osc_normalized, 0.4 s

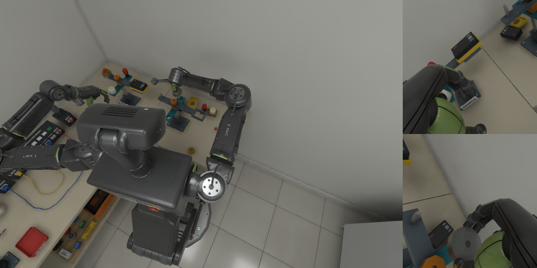R 527 97 253, -1 0 -100, 91 42 0, 45, tips 15 16 124, 24 76 125, 6 76 125, -10 43 56, -22 41 51. L 309 409 296, 0 -1 -100, -97 26 -1, 45, tips 15 -16 124, 24 -77 125, 6 -77 125, -10 -40 66, -22 -39 59. Base. Camera -96 -225 1017, 46 14 -88, 27 -96 -1

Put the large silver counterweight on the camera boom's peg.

[-0.183, 0.430, 0.184, 0.002, -0.005, 0.153, 0.38, 0.000, 0.000, 0.000, 0.000, 0.000, 0.000, 0.000, 0.000, 0.000, 0.000, 0.000, 0.000, 0.000, 0.000, 0.000, -0.001, 0.002, -0.001, 0.000, 0.000, 0.000, 0.05, 0.000, 0.000, 0.000, 0.000, 0.000, 0.000, 0.000, 0.000, 0.000, 0.000, 0.000, 0.000, 0.000, 0.000, 0.000, 0.000, 0.000, 0.000]
